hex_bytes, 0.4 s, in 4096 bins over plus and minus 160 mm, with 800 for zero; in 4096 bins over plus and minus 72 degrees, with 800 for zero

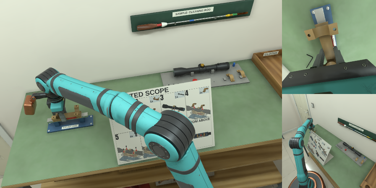R -418 837 694, -4 100 -1, 16 0 -99, 31. Base. Camera 1757, -5 72 70, 100 7 0

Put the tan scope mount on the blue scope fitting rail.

7FE800835800800800FE2800800800
